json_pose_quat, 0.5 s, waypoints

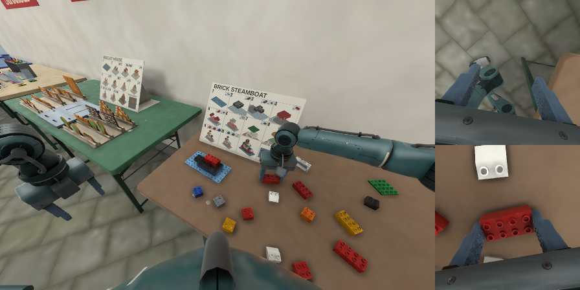R 466 -209 794, 0 1 -100, 10 100 1, 63. L 318 366 882, 0 0 -100, 85 -52 0, 73. Base. Head 0 40. Camera 114 -1 1258, 77 0 -64, 0 -100 0
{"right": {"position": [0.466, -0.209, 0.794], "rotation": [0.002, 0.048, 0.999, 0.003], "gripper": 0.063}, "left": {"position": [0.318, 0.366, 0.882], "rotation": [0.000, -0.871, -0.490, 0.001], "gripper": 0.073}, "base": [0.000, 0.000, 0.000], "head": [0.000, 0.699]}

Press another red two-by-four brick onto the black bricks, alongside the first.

{"right": {"position": [0.507, -0.028, 0.856], "rotation": [-0.001, 0.263, 0.965, 0.004], "gripper": 0.052}, "left": {"position": [0.318, 0.366, 0.881]}}
